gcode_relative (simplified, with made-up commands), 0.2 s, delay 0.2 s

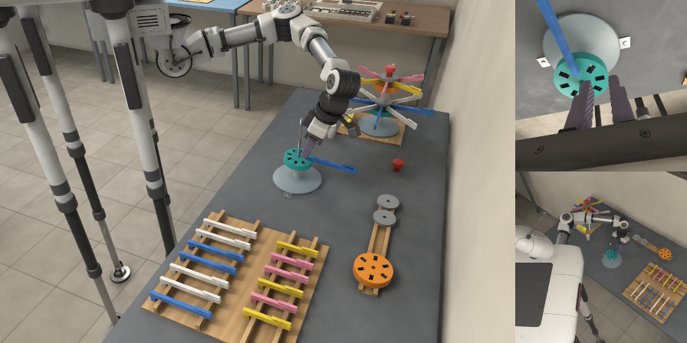R 546 -356 936, -26 20 -95, -62 -78 0, 20. Base. Camera 187 -1162 1538, 21 76 -61, 96 -27 -1

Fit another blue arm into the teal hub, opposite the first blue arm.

G91 G1 X-41.2 Y-20.3 Z-1.4 A-0.5 B-0.4 C0.0 S27.7
